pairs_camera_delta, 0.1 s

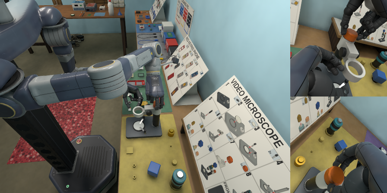R 56 31 735, -1 71 71, 13 70 -70, 33, tips 16 21 124, 24 69 126, 6 68 126, -10 43 56, -22 41 51. L -59 44 798, 14 96 -25, -99 12 -12, 30, tips 15 -24 124, 24 -70 126, 6 -69 125, -10 -40 66, -22 -39 60. Base. Camera 739, 1 -71 -71

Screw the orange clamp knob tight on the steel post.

R: position x=+0 y=-2 z=+1 rotation rx=+0.1 ry=-0.2 rz=-0.1 grip=+2 thumb thumb_x=+0 thumb_y=-2 thumb_z=+0 index index_x=+0 index_y=+2 index_z=+0 middle middle_x=+0 middle_y=+2 middle_z=+0 ring ring_x=+0 ring_y=+0 ring_z=+0 little little_x=+1 little_y=+0 little_z=+0 | L: position x=+0 y=+0 z=+0 grip=+1 thumb thumb_x=+0 thumb_y=+0 thumb_z=+0 middle middle_x=+0 middle_y=+0 middle_z=+0 ring ring_x=+0 ring_y=+0 ring_z=+0 little little_x=+0 little_y=+0 little_z=+0
